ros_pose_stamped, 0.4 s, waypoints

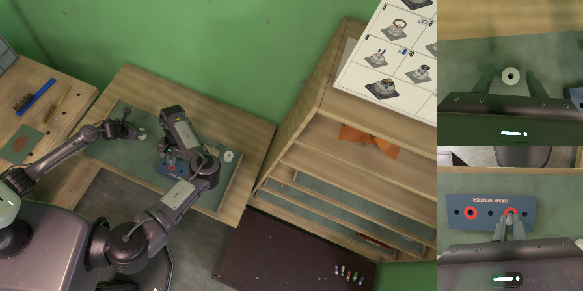R 474 -217 94, -28 4 -96, 17 99 0, 11. L 609 -37 96, 53 -26 -81, -44 -90 0, 62. Base. Camera 42 -389 1282, 42 -2 -91, 13 -99 8
right_pose: {position: {x: 0.4745, y: -0.2172, z: 0.0937}, orientation: {x: -0.083, y: -0.986, z: -0.010, w: 0.144}}
right_gripper: {position: 0.0108}
left_pose: {position: {x: 0.6086, y: -0.0370, z: 0.0960}, orientation: {x: 0.927, y: -0.216, z: 0.300, w: 0.068}}
left_gripper: {position: 0.0617}
base: {forward: 0.0000, left: 0.0000, turn_left: 0.000}

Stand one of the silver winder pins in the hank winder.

right_pose: {position: {x: 0.4739, y: -0.2166, z: 0.0918}, orientation: {x: -0.081, y: -0.986, z: -0.011, w: 0.145}}
right_gripper: {position: 0.0000}
left_pose: {position: {x: 0.6087, y: -0.0377, z: 0.0959}, orientation: {x: 0.925, y: -0.216, z: 0.304, w: 0.073}}
base: {forward: 0.0010, left: -0.0003, turn_left: 0.000}
